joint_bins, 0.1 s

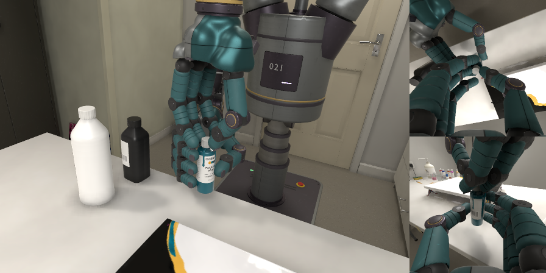R joints -12 91 -24 101 -14 -95 92, 804 2 869, 91 42 -8, 42 -91 1, 31, tips 0 -31 231, 37 27 234, 0 28 234, -37 28 234. L joints -3 65 15 72 -42 55 -72, 811 9 951, 1 0 -100, 34 94 0, 17, tips 0 18 230, 37 -8 231, 0 -27 235, -37 -9 230. Torso joints 218. Camera 1301 235 1199, -82 -39 -42, -46 89 6

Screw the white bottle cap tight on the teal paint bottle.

128 128 128 128 128 128 128 20 128 128 128 128 128 128 128 128 128 128 128 128 128 128 128 128 128 128 128 4 128 128 128 128 128 128 128 128 128 128 128 128 128
